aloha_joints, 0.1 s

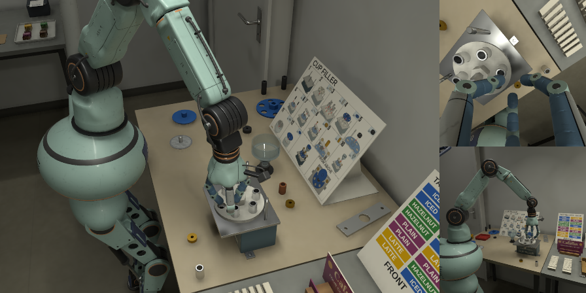R joints 61 30 104 9 43 94, 244 -434 976, 3 0 -100, -95 -32 -3, 29, tips 0 -23 146, 20 11 146, -20 11 146. Torso joints 308. Base. Camera 25 -1126 1727, 22 75 -62, 96 -29 -2
[1.063, 0.523, 1.810, 0.163, 0.750, 1.639, 0.20, 0.000, -0.023, 0.146, 0.020, 0.011, 0.146, -0.020, 0.011, 0.146, 0.308, 0.000, 0.000, 0.000]

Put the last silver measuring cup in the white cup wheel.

[1.147, 0.570, 1.790, 0.153, 0.739, 1.661, 0.24, 0.000, -0.026, 0.146, 0.022, 0.013, 0.146, -0.022, 0.012, 0.146, 0.307, 0.000, 0.000, 0.000]
